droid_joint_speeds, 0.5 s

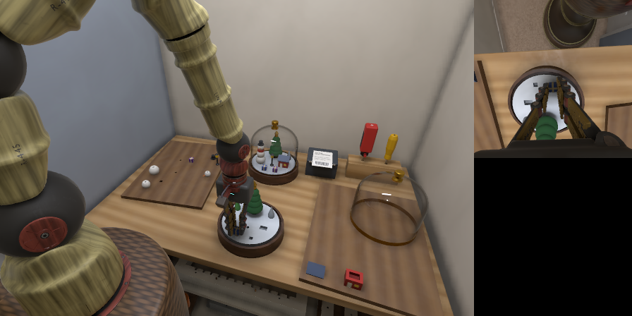R joints 33 3 48 109 0 20 -28, 358 -212 73, -1 0 -100, 8 100 0, 17. Torso joints 285. Base. Camera -164 -379 668, 81 24 -54, 27 -96 -3

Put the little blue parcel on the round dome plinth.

[0.00, 0.04, 0.02, -0.02, 0.00, -0.04, 0.00, 0.94, 0.000, 0.000, 0.000, 0.000]
